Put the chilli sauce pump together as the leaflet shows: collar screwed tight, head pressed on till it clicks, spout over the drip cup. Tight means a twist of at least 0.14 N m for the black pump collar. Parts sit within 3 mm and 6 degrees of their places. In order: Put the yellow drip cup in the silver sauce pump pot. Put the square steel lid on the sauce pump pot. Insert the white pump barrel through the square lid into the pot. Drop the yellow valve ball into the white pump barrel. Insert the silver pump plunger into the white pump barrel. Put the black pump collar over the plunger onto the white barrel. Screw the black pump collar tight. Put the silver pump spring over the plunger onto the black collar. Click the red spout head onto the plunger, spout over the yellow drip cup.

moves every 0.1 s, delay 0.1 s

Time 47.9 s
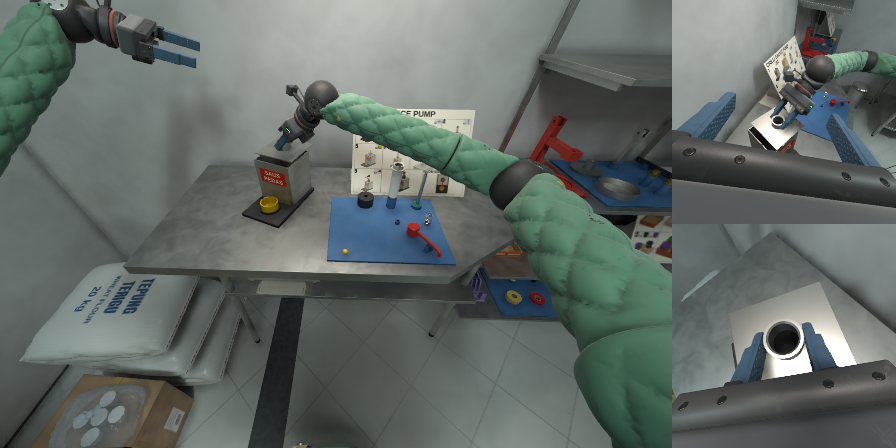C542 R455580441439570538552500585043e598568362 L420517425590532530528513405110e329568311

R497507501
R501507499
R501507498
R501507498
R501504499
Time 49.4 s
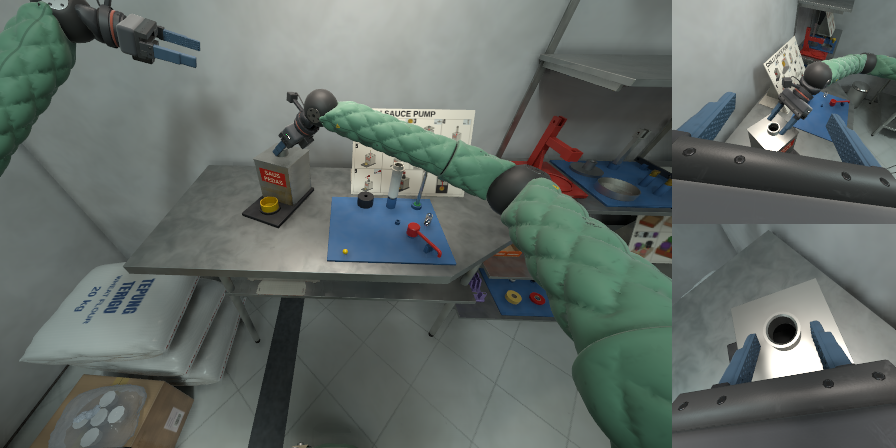C542 R460581439440569540554500584061e604569360 L420517425590532530528513405110e329568311

R553490488500510500500e538498486
R557495490500512501500e541498483
R558499490500514501500e539503481
R558500489500514500500e539504479
R556499488500513500497
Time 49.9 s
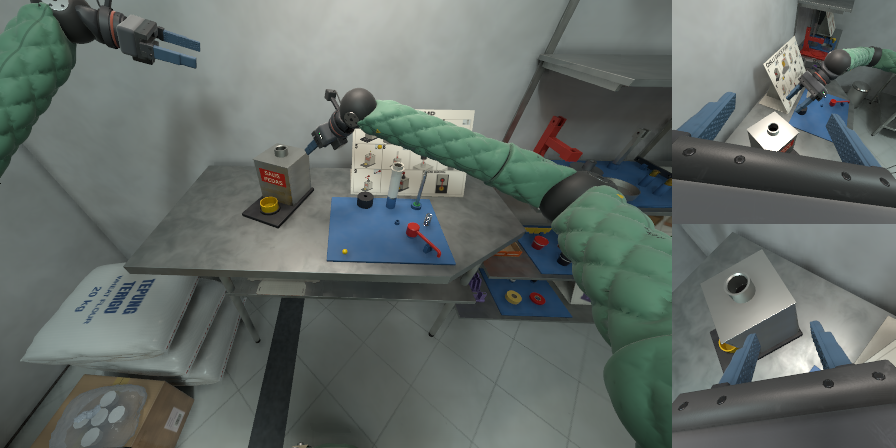C542 R489579434449568553572500569061e628568350 L420517425590532530528513405110e328568311

R557498488500514500497
R556497487500514500500
R558497486500514500500e533500475
R556496485500513500500e531498475
R557495484500513500500e531498473
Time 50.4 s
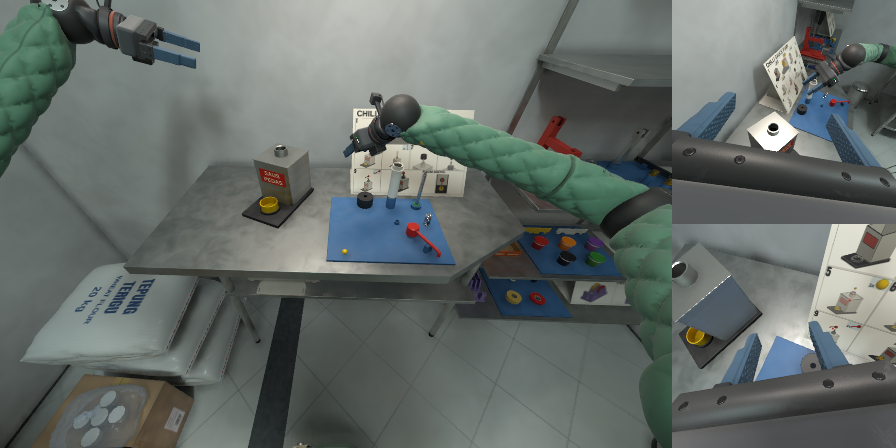C542 R520579427465568564588500548058e649568335 L419517425590532530528513405110e328569311

R555495483500513500500e530499472
R555494482500514500500e528497472
R548495483500512500500e523498475
R539496487500510500500e519499479
R525498492500506500500e510499488
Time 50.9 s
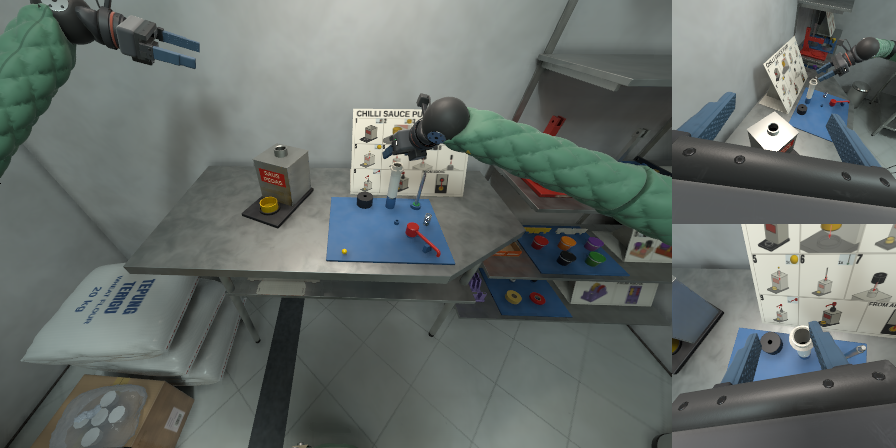C542 R546577419480568571596500527058e665566319 L419517425590532530528513405110e327569311

R511499496
hold
hold
hold
R500507504
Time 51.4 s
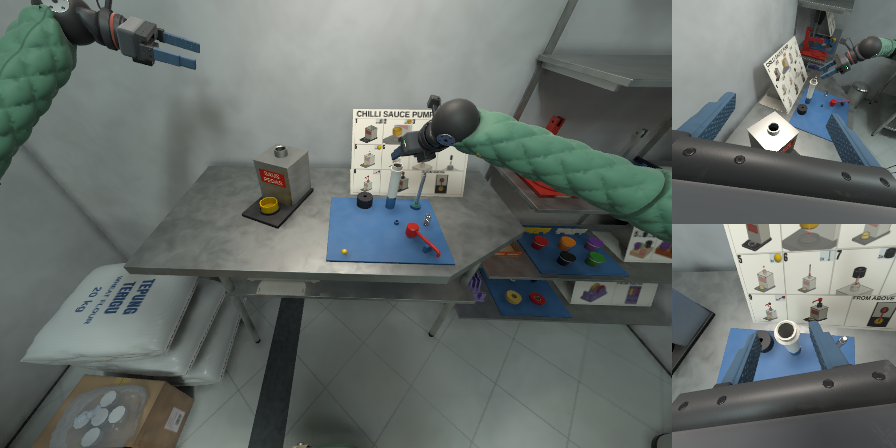C542 R549577419481568571597500526058e666566317 L419518425590532530528513405110e328569311

R498515509
R496519511
R496517510
R498514508
R499512506
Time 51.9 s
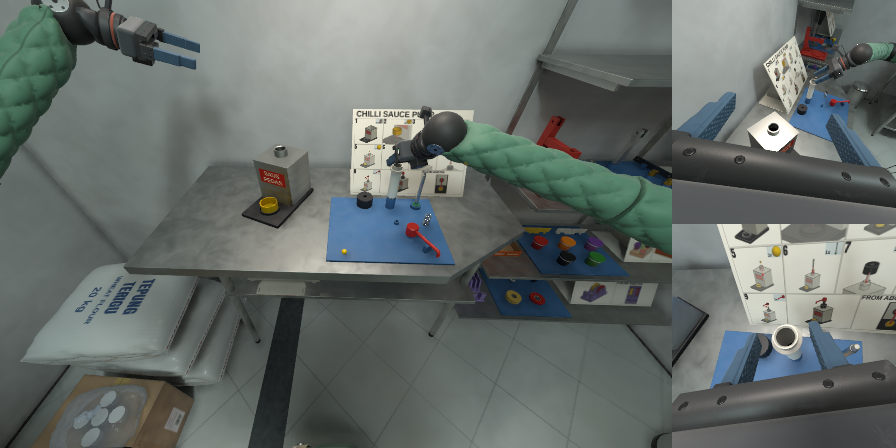C542 R547586424481568571597500526058e663570320 L419518425590532530528513405110e328569311

R500507503
hold
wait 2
R501499499500500500460
R501499499500500500460
R501498499500500500460
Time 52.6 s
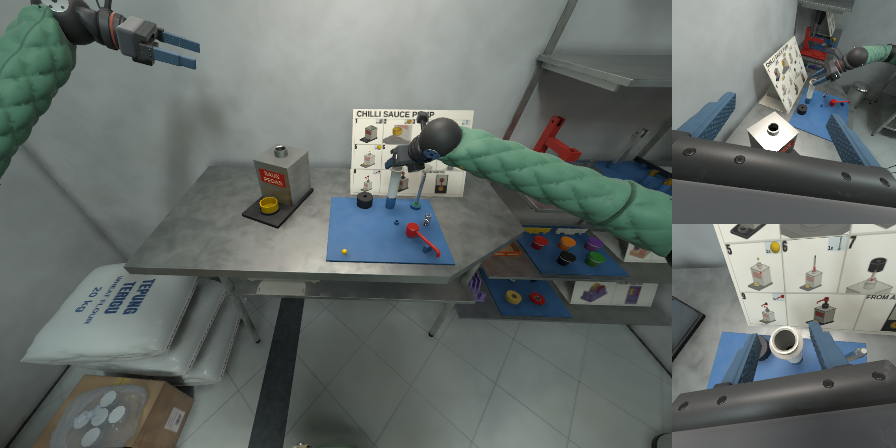C542 R547588425481568571597500526050e663572320 L419518425590532530528513405110e328569311

R501498499500500500460
hold
hold
R501492498
R501480498
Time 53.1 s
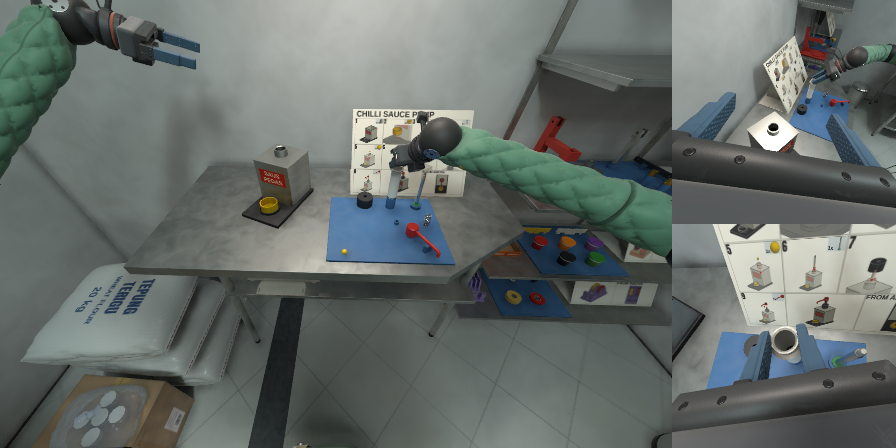C542 R547587425481568571597500526030e663571320 L419518425590532530528513405110e327569311

R501471499e497487507
R501466499
R500463499
R499462499
R489463500500498500500
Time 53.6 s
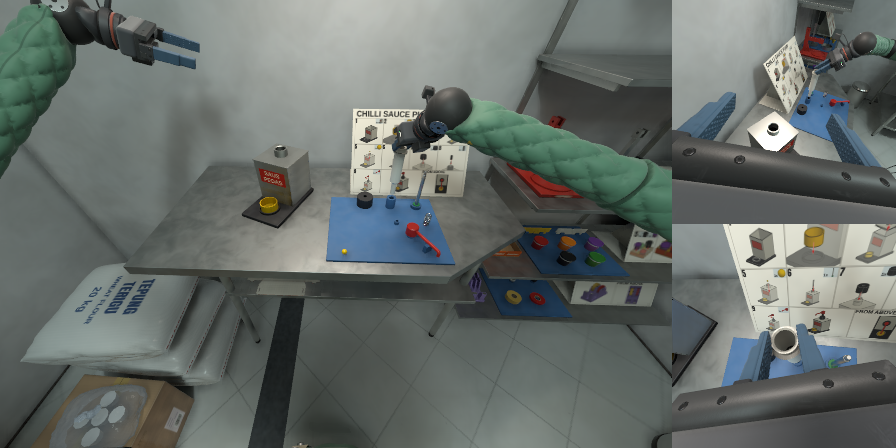C542 R546570425481568571597500526030e662563323 L419517425590532530528513405110e327569311

R473465502501496500500e478486525
R458471504501494500500e471488531
R450482504500492500500
R447488504500491500500
R445489504501491500500
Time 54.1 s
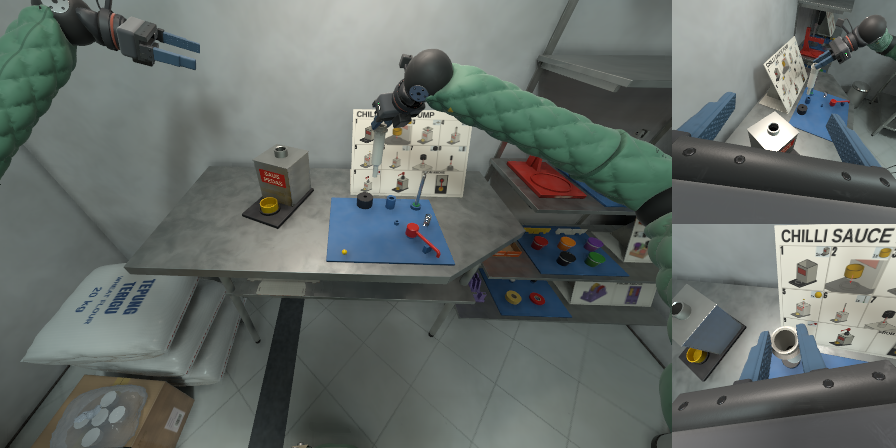C542 R524558428473568568593499537030e648558338 L419518425590532530528513405110e328569311

R446486503501491500500e460496531
R446484503500491501500e459494529
R448481503500491501500e459493527
R448480503500492501500e457492526
R449480502501492500500e457492524
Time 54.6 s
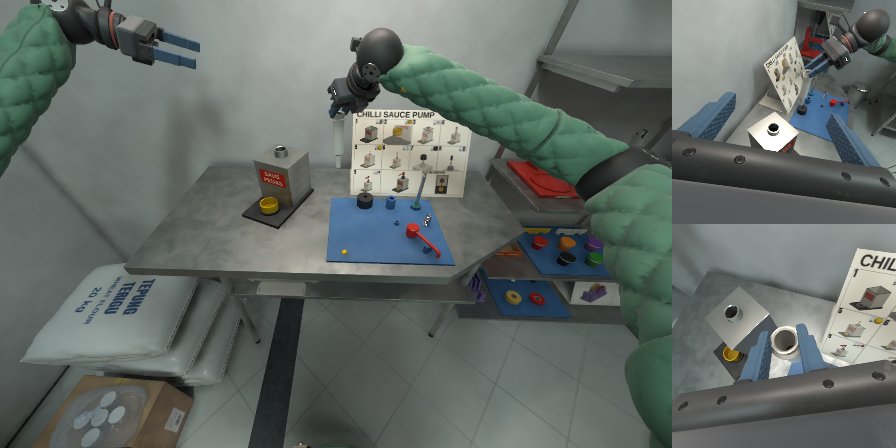C542 R494549430462568563586500552030e627552352 L419517425590532530528513405110e328568311

R451476503501492500500
R451475502500492500500
R451474502500492500500
R457479501501493501500
R467488500501494501500
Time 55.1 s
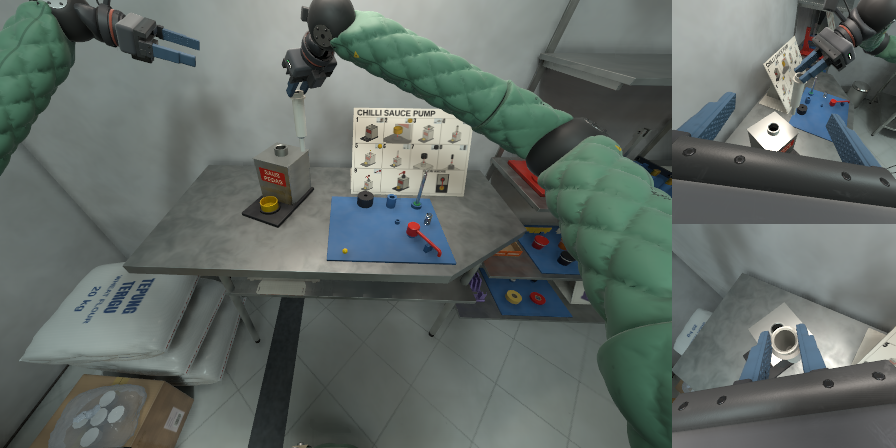C542 R468537432454568557577499564030e605544362 L420517425590532530528513405110e329568311

R481496500
R492497499500498500500
hold
hold
hold
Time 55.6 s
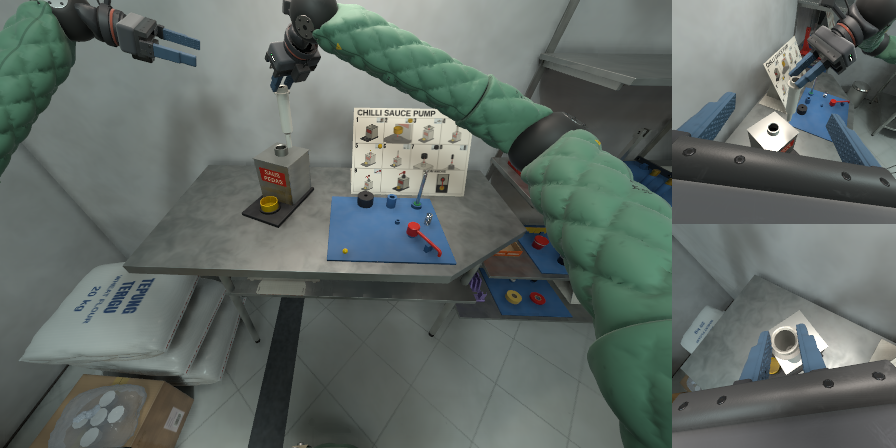C542 R463536432452568555575499566030e601544363 L420517425590532530528513405110e328568311

R494499507
R487500515
R483501518
R484502518
R488508514
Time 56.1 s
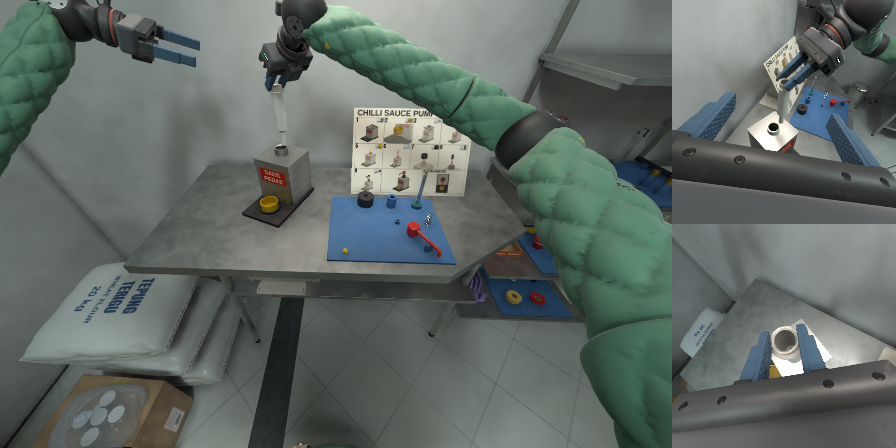C542 R456538440452568555575499567030e593544365 L420517425590532530528513405110e329568311

R493515509
R497523503
R500526500500500501500
R501523499
R501517498
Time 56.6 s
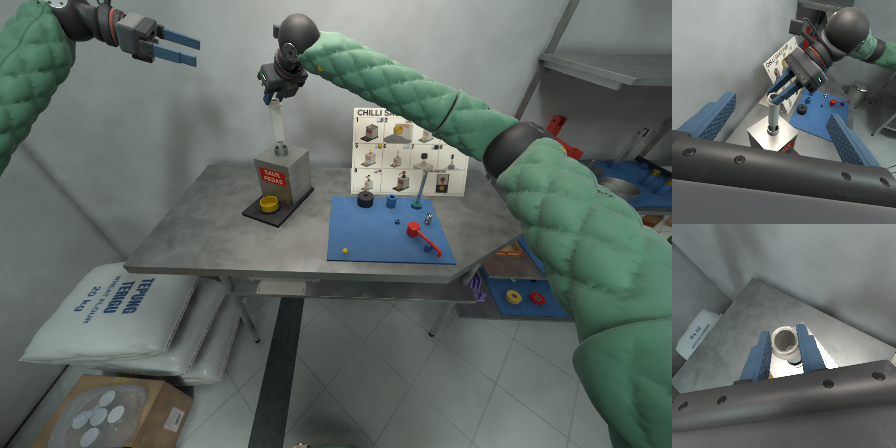C542 R454550443451568555575500566030e592551365 L420517425590532530528513405110e329568311

R501512498
R501510498
R501511498
R501514499
R502519499
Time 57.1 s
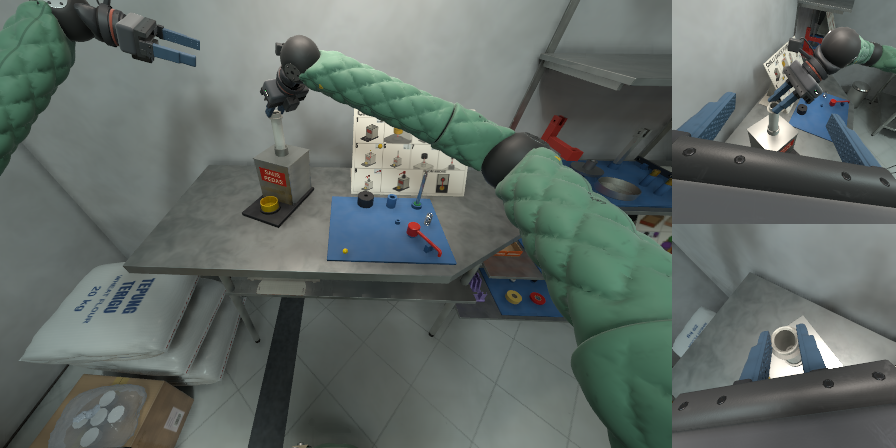C542 R453558443451568555575500566030e593555365 L420517425590532530528513405110e329568311

R502524499e499514499
R501527499
R501526498
R501526498
R501523499
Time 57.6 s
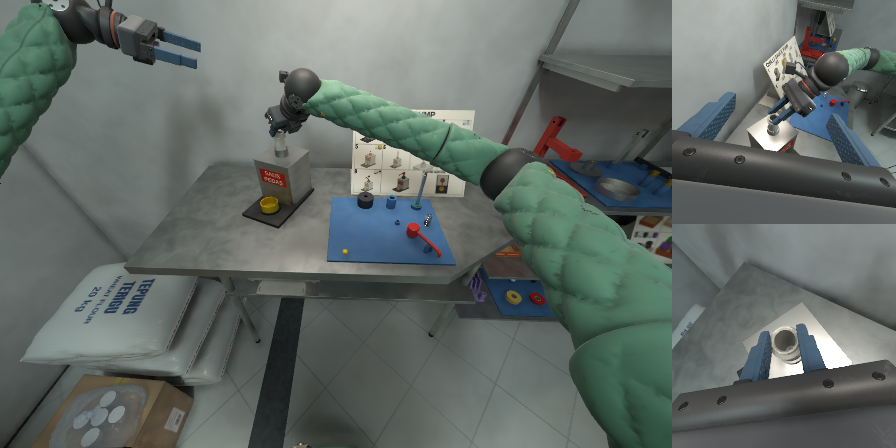C542 R454573443451568555575500566030e594563364 L420518425590532530528513405110e328568311

R501518498
R501512498
R501505498
hold
hold
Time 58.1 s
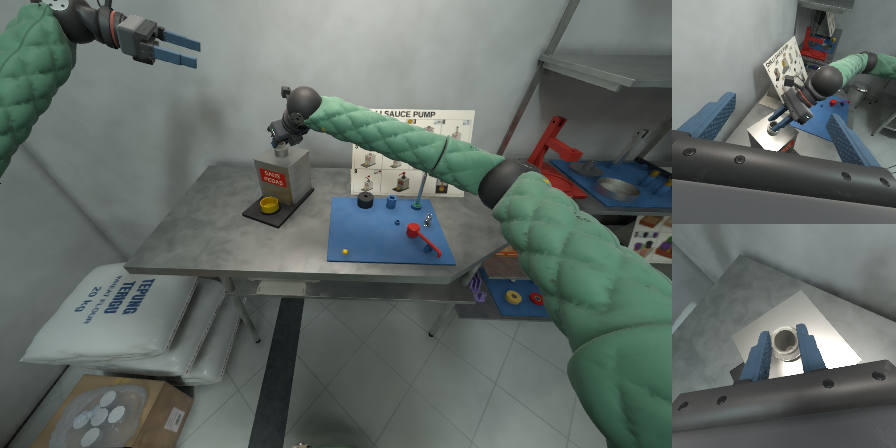C542 R454579443451568555575500566030e595567363 L420517425590532530528513405110e328568311

R501499499500500500518
hold
hold
hold
R502496497
R508490490
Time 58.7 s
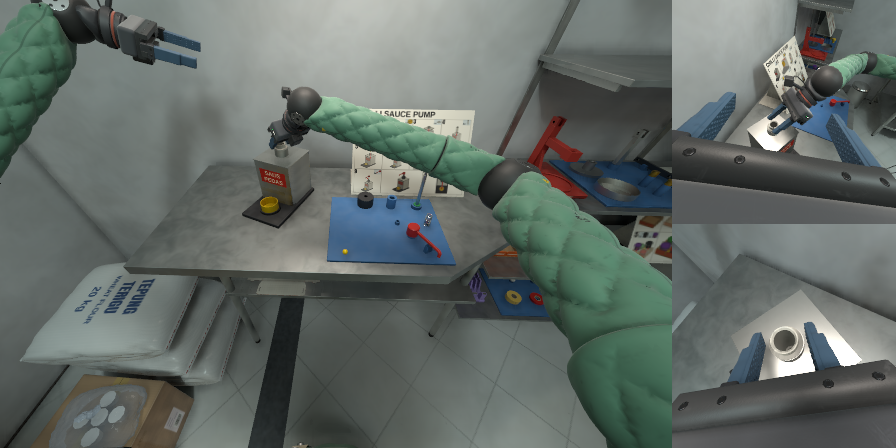C542 R454580443451568555575500566048e595567363 L420518425590532530528513405110e328568311

R515485481
R523491470
R527503462500499500497
R527516459
R525524459499499499500e529517486
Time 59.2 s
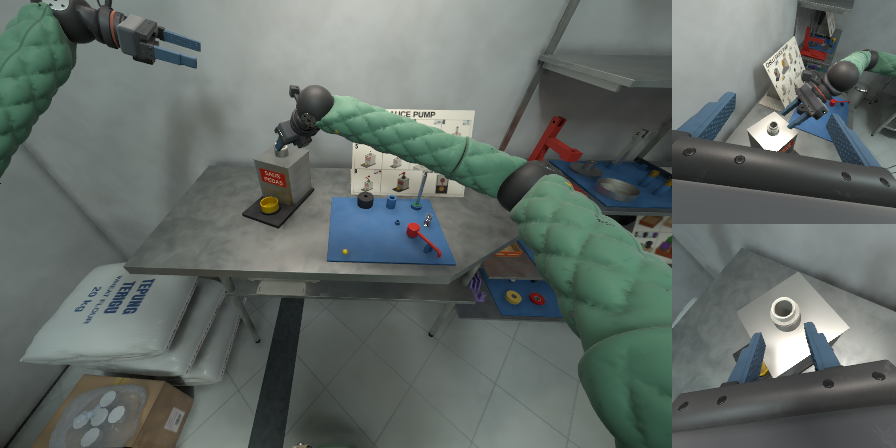C542 R464578429451567555574500567048e610570358 L420517425590532530528513405110e328568311

R524528460e529517485
R525527460499499500500
R527527458499498500500
R527525458499498499496
R528524459
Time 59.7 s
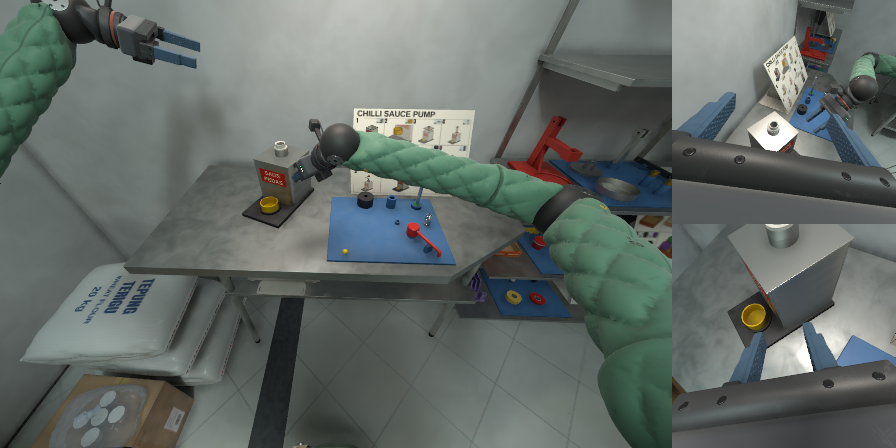C542 R477593407450568553573500568041e627579348 L420517425590532530528513405110e328568311

R529523459499499500500e530513477
R530521459499498500500
R531520458499498499497
R531518459
R533516459499499499500e534507470
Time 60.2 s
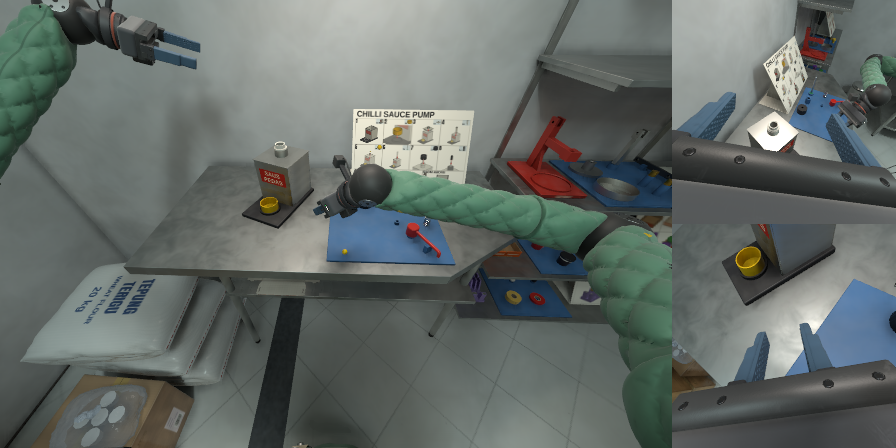C542 R493605385450570551571500570038e645585333 L419518425590532530528513405110e328569311

R533514460500498499500e534501469
R533514461
R526513469499499500500
R518512479499499500497
R509507490
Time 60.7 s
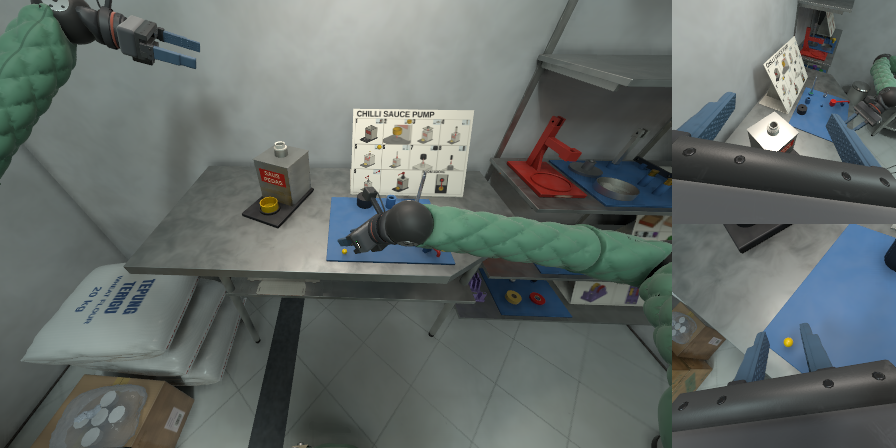C542 R508613367449570550570500572038e660587318 L419517425590532530528513405110e328569312

hold
hold
R501499499
hold
hold
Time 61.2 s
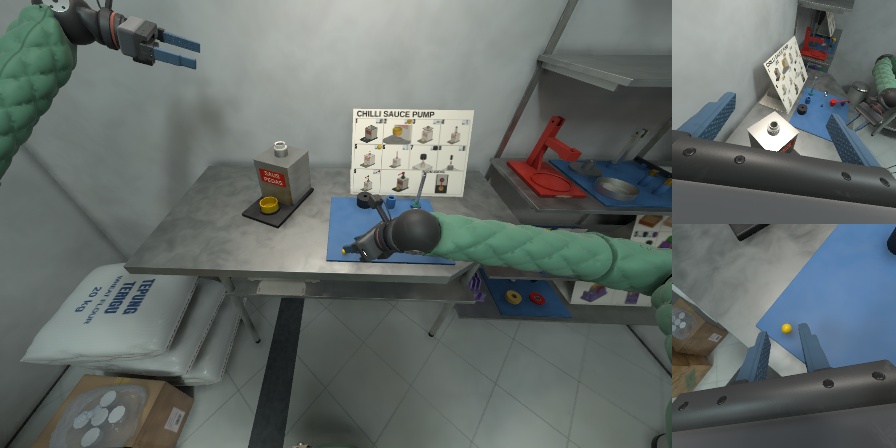C542 R510614365449570550570500572035e661587317 L419518425590532530528513405110e328569312

hold
hold
R496507504
R492516508
R491519509e489512507
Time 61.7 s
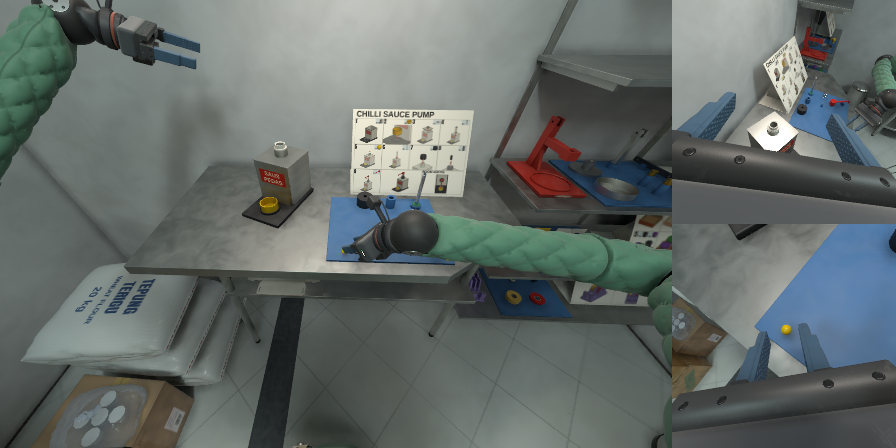C542 R508618367449571550570500572035e659590318 L419517425590532530528513405110e328569312

R492516507e490509507
R493515505e491510505
R495512504e493508504
R498506502e495504503
R500501500e497502502
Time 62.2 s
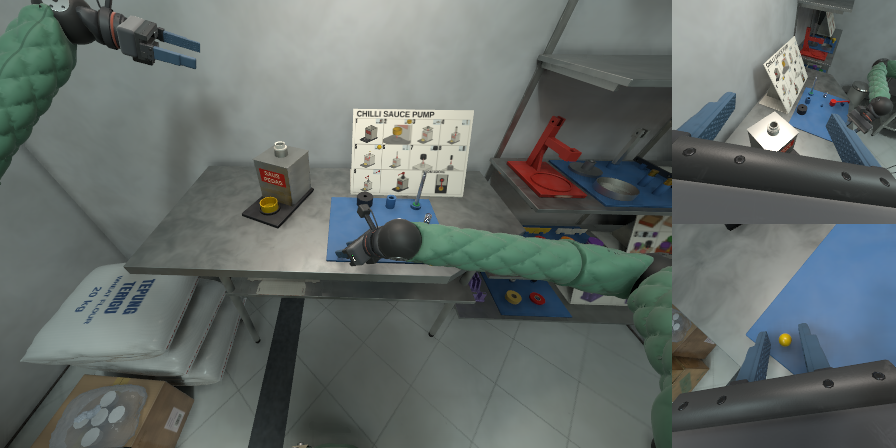C542 R504626370449570550570500572035e656593320 L419517425590532530528513405110e328569312

hold
hold
R500499499500500500465
hold
hold
hold
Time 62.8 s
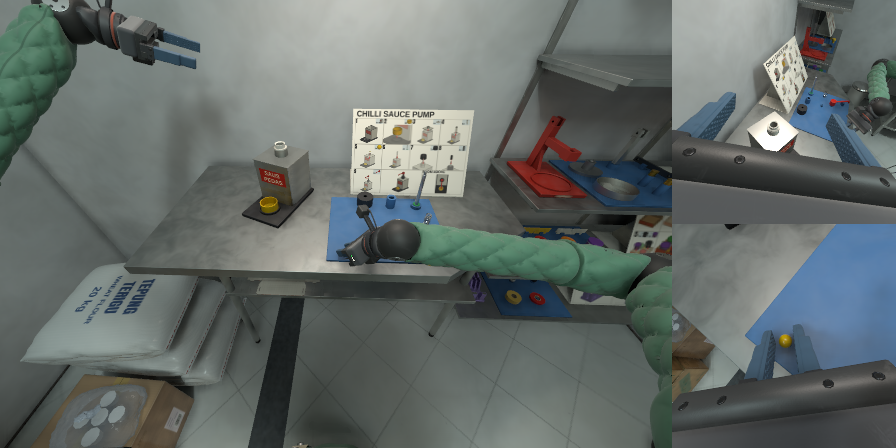C542 R504626370449571550570500572014e656594320 L419517425590532530528513405110e328569312

hold
hold
R501496499
R501486499
R500475499
R498465503
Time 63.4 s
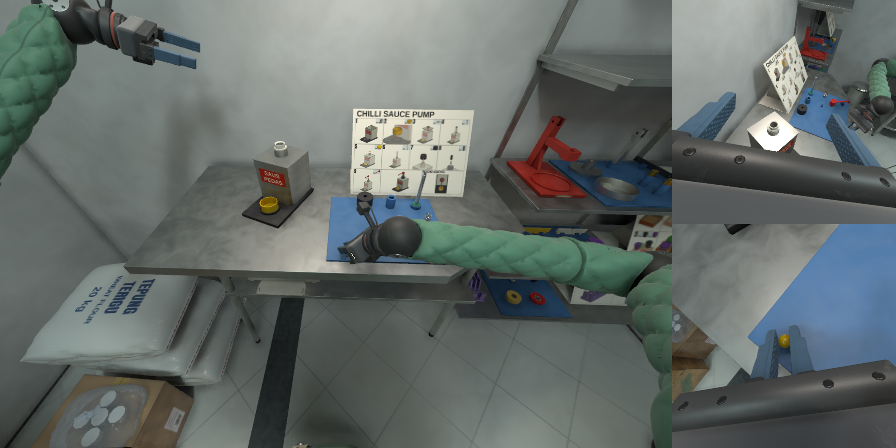C542 R504620370449570550570500572014e656591321 L419517425590532530528513405110e328569312

R493460508e491479519
R484461519500501500500e480480528
R476467530500502500500e470485534
R471474536500502500500e466491534
R469476538500502500500e464492533
